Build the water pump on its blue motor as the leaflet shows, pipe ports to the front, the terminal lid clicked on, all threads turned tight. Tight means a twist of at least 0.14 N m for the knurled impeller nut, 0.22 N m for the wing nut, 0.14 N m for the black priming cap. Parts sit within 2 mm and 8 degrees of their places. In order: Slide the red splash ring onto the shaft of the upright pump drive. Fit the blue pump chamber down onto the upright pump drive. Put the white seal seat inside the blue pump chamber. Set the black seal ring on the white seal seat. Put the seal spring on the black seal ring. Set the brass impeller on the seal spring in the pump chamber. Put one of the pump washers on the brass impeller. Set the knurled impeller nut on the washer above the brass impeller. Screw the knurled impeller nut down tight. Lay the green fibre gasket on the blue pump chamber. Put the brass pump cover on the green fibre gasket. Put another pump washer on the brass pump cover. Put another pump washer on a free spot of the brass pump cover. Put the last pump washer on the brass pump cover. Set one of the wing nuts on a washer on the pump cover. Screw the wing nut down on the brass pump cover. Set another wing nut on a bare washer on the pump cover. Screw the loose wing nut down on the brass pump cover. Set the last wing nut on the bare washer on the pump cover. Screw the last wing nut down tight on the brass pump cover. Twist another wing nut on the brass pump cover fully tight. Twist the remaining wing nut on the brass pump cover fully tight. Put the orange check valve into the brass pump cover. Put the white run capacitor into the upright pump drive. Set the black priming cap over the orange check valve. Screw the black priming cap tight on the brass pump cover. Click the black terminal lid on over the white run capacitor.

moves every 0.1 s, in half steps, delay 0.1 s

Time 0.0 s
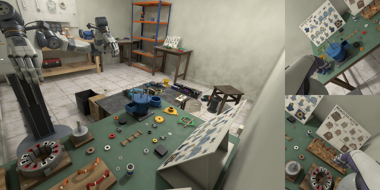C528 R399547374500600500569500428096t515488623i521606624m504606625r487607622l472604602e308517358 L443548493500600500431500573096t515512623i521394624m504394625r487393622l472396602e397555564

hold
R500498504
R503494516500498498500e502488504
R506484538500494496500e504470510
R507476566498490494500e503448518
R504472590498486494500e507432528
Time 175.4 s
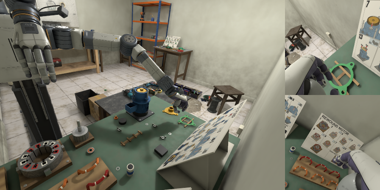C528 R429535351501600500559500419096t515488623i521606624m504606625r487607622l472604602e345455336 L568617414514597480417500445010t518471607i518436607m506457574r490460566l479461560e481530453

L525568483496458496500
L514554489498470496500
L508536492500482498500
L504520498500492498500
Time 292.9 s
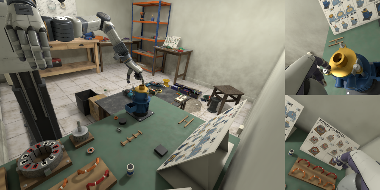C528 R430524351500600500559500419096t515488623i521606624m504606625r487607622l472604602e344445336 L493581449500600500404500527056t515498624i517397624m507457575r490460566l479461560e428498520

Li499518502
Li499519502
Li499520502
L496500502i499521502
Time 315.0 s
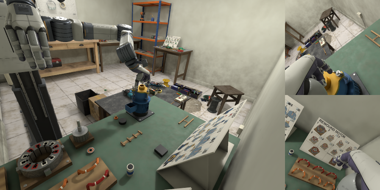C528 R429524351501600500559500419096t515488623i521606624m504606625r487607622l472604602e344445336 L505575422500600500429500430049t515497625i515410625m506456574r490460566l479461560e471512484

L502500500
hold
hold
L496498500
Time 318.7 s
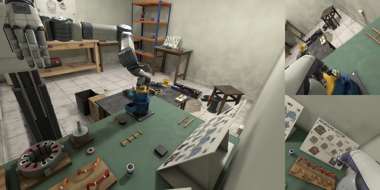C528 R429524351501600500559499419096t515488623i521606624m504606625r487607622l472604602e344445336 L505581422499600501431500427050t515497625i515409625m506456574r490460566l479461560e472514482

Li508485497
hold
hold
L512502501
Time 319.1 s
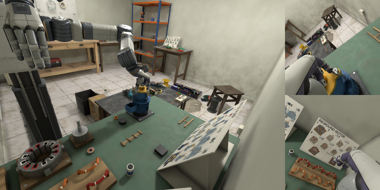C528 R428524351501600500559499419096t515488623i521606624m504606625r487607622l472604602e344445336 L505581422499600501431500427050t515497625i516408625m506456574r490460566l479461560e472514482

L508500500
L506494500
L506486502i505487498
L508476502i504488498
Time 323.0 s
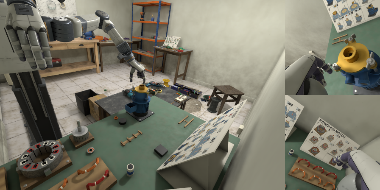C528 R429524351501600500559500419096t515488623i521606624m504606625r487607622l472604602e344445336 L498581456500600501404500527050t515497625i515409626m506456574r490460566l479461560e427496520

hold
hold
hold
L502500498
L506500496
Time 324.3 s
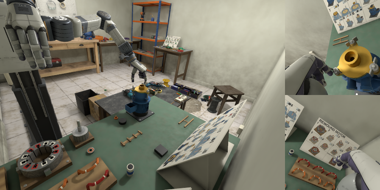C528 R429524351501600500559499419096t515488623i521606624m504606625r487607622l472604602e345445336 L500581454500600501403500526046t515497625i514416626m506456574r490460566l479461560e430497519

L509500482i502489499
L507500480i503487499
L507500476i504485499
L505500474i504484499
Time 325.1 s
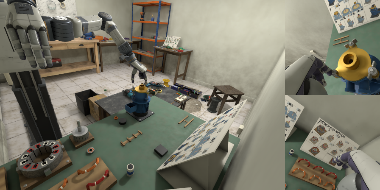C528 R429524352501600500559499419096t515488623i521606624m504606625r487607622l472604602e345445336 L500581452501600501403500524048t515497625i512413626m506456574r490460566l479461560e432498518

L497500466i509483497
L502502494500500500500i510483497
Li511485497
hold
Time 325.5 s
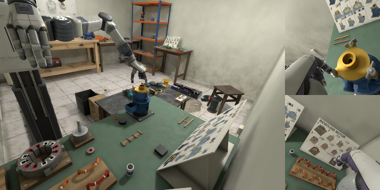C528 R429524351501600500559499419096t515488623i521606624m504606625r487607622l472604602e345445336 L500582453501600501402500521052t515497625i516405625m506456574r490460566l479461560e432498519

Li507491498
hold
Li506492499
Li505493499
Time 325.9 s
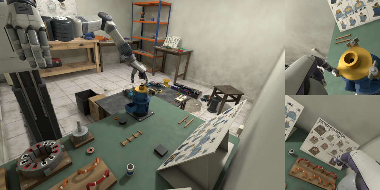C528 R429524351501600500559499419096t515488623i521606624m504606625r487607622l472604602e345445336 L500582453501600501402500521052t515497625i517405625m506456574r490460566l479461560e432498519

L505498486i505494499
L506498488i504494500
L506492490i504495500
L504484490
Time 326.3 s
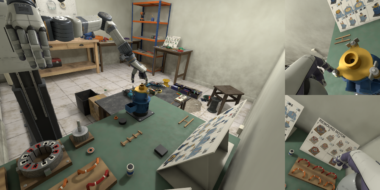C528 R429524351501600500559499419096t515488623i521606624m504606625r487607622l472604602e345445336 L500581453500600502402500522051t515497625i517407626m506456574r490460566l479461560e432498519

L504476490i503495499
L500472490500506500500
L497472488500524500500i502498499
L493476488500544500500i499503500e488466498
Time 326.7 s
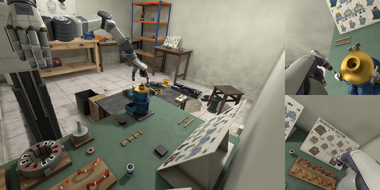C528 R429524351501600500559500419096t515488623i521606624m504606625r487607622l472604602e344445336 L501576451500600502404500527053t515497625i519402625m506456574r490460566l479461560e431495518

L491484488500560500500i496506501e492452492
L489490484498562502500i496506501e505448484
L489494482498562502500e513454481
L491494480498560500500e510484490
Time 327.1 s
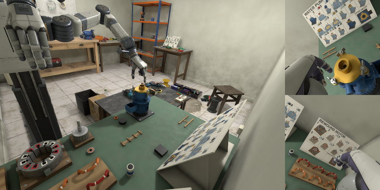C528 R429524351501600500559499419096t515488623i521606624m504606625r487607622l472604602e345445336 L498574449500600501422499562050t515497625i515409626m506456574r490460566l479461560e431486516

L491498478500560500500e508528504
L489500478500562500500
L487502477498564500500
L487502477498564502500
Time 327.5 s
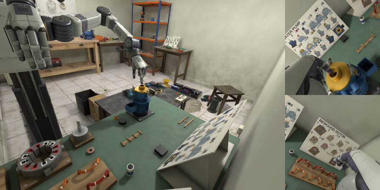C528 R429524351501600500559500419096t515488623i521606624m504606625r487607622l472604602e345445336 L497574444501600501453500588050t515497625i515409626m506456574r490460566l479461560e432494518

L487506477500564502500
L489510480500564502500
L491512486500548500500
L496506494500524500500
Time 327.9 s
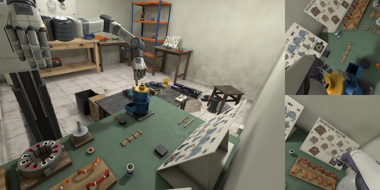C528 R429524351501600500559500419096t515488623i521606624m504606625r487607622l472604602e345445336 L494575440500600500492500600050t515497625i515409626m506456574r490460566l479461560e438502516

hold
hold
L500500500500500500500
hold
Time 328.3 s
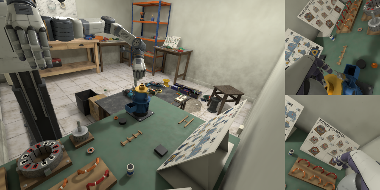C528 R429524351501600500559500419096t515488623i521606624m504606625r487607622l472604602e345445336 L494575441500600500495500600050t515497625i515409626m506456574r490460566l479461560e438503516

hold
L505502514500496500500
L511506524500494500500
L509516524
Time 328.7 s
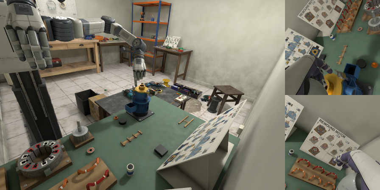C528 R429524351501600500559500419096t515488623i521606624m504606625r487607622l472604602e345445336 L495576443500600500493500600050t515497625i515409626m506456574r490460566l479461560e437503516

L504524510
L500528502
L500524498
L498514492
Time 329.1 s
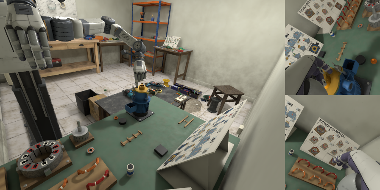C528 R429524351501600500559500419096t515488623i521606624m504606625r487607622l472604602e345445336 L496581444500600500492500600050t515497625i515409626m506456574r490460566l479461560e438504516

L495504486
L495500488
hold
hold
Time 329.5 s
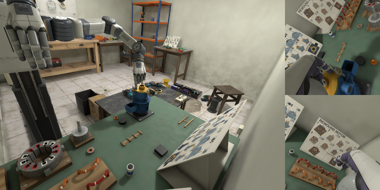C528 R429524351501600500559500419096t515488623i521606624m504606625r487607622l472604602e345445336 L495581442500600500492500600050t515497625i515409626m506456574r490460566l479461560e439503516

hold
L498500498
L496500496
L492500492
L492500492
L492500492
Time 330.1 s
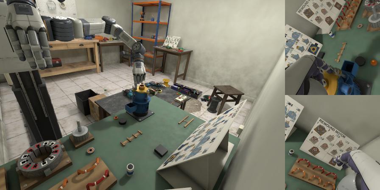C528 R429524351501600500559500419096t515488623i521606624m504606625r487607622l472604602e345445336 L494581441500600500492500600050t515497625i515409626m506456574r490460566l479461560e439503516

L490500494
L488500494
L486500493i502498500
L484500493i503497500
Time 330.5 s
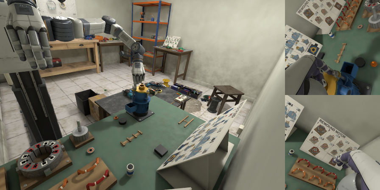C528 R430524351500600500559500419096t515488623i521606624m504606625r487607622l472604602e345445336 L493581440500600500491500600049t515497625i513411626m506456574r490460566l479461560e439503516

L482500493
L480500493i504496500
L478500495i505495500
L476500495i506495500
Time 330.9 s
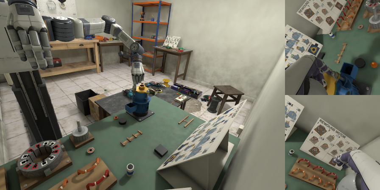C528 R430524351500600500559500419096t515488623i521606624m504606625r487607622l472604602e345445336 L492582440500600500490500600049t515497625i512411625m506456574r490460566l479461560e438502516

L474500497i507496500
L474500499
L472500501500506502500i508497500
L472498501i509499500
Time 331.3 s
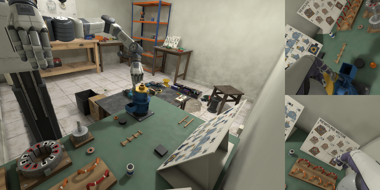C528 R430524351500600500559500419096t515488623i521606624m504606625r487607622l472604602e345445336 L491582441501600500489500599051t515497625i512407625m506456574r490460566l479461560e436502517

L470498501i510501501
L470498503i511503501
L470498505i511505502
L492494500500500500500i512507502
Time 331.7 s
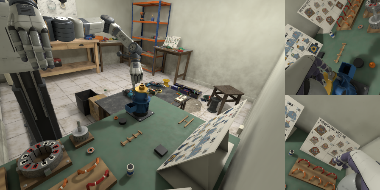C528 R430525351500600500559500419096t515488623i521606624m504606625r487607622l472604602e345445336 L490582442501600500488500599053t515497625i511403623m506456574r490460566l479461560e435501518

Li512509503
Li511511503
Li507510502
Li507511502
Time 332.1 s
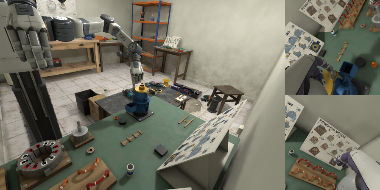C528 R430524350500600500559500419096t515488623i521606624m504606625r487607622l472604602e344445336 L491581441501600500485500599052t515497625i517404625m506456574r490460566l479461560e435501517

L484498501i506511502
Li506512501
L486498499i505512501
L490496496i505513501
L492492496500506500500
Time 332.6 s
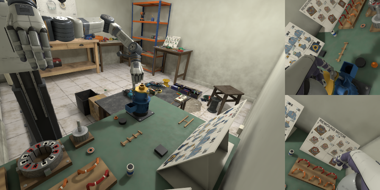C528 R430524350500600500559500419096t515488623i521606624m504606625r487607622l472604602e345445336 L492581441501600500485500599051t515497625i517407625m506456574r490460566l479461560e436501517

L492484498i504512501
L492472498
L490456500
L490460502i503507500
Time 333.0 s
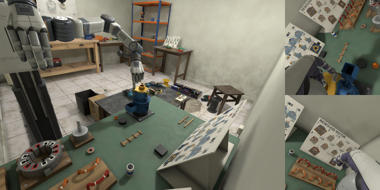C528 R430524351500600500559500419096t515488623i521606624m504606625r487607622l472604602e345445336 L492578440501600500486500599048t515497625i518413626m506456574r490460566l479461560e436500517

Li502503500
Li496493500
Li495491500
L502502498i495493499
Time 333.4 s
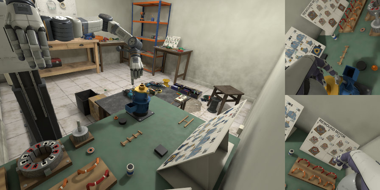C528 R429524351501600500559500419096t515488623i521606624m504606625r487607622l472604602e345445336 L491574440501600500488500599047t515497625i518415626m506456574r490460566l479461560e434500518

hold
Li499498499
L498498498i500499500
hold
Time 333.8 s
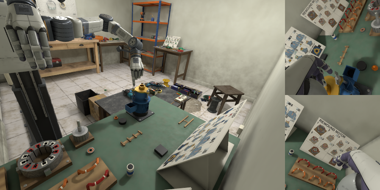C528 R429524351501600500559500419096t515488623i521606624m504606625r487607622l472604602e345445336 L491574440501600500488500599049t515497625i515409625m506456574r490460566l479461560e435500518

hold
L500500500
hold
hold
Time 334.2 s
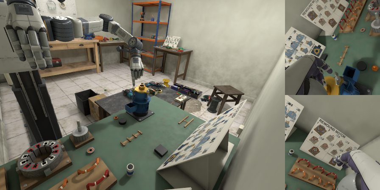C528 R429524351501600500559500419096t515488623i521606624m504606625r487607622l472604602e345445336 L491574440501600500488500599050t515497625i515409626m506456574r490460566l479461560e435500518

hold
Lt500502500i500497500
Lt500507500i500492500
Lt500511499i500488499
Lt500512498i500489498
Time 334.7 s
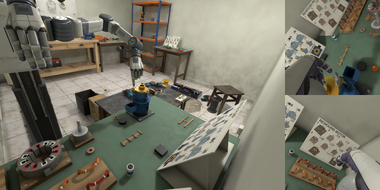C528 R429524351501600500559500419096t515488623i521606624m504606625r487607622l472604602e345445336 L491574440501600500488500599057t515502625i515403626m506456574r490460566l479461560e435500518

hold
hold
hold
hold
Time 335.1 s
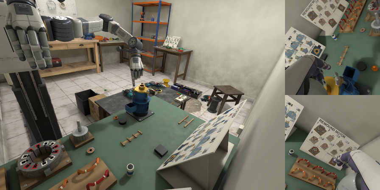C528 R429524351501600500559500419096t515488623i521606624m504606625r487607622l472604602e345445336 L491574440501600500488500599070t514512623i515396624m506456574r490460566l479461560e435500518

hold
B498500500
B488498500
B473496500
B458494500
B450492500
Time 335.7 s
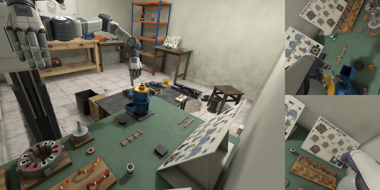C528 R424525356500600500559500419096t515488623i521606624m504606625r487607622l472604602e338445343 L485575446500600501488500599070t514512623i515396624m506456574r490460566l479461560e428500524

B451492500
B460494500
B477497500
hold
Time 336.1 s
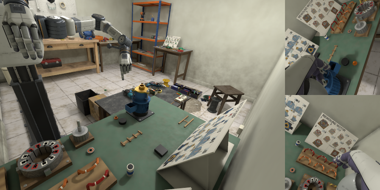C528 R409523371501600499559499419096t515488623i521606624m504606625r487607622l472604602e326445355 L471573460502600499488501599070t515512623i515396624m506456574r490460566l479461560e416500536

hold
hold
hold
hold
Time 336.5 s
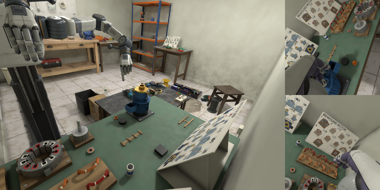C528 R412525368500600500559500419096t515488623i521606624m504606625r487607622l472604602e327445355 L473574458501600500488500599070t514512623i515396624m506456574r490460566l479461560e417500536

hold
hold
hold
hold
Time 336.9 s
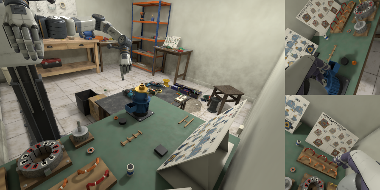C528 R411524369501600500559500419096t515488623i521606624m504606625r487607622l472604602e326445355 L473574458501600500488500599071t514512623i515396624m506456574r490460566l479461560e416500536

hold
hold
hold
hold
